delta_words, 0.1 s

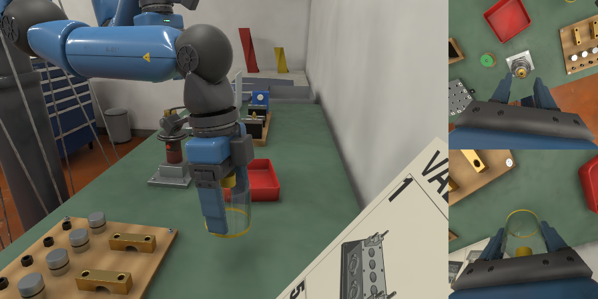R 3 251 372, 13 99 -7, 45 0 89, 71. L -126 91 652, 8 99 -12, -67 -3 -74, 46. Camera 340, -1 38 92, 100 2 0

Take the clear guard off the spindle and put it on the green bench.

R down 11 close 12 L down 11 tipaway 1 tipleft 1
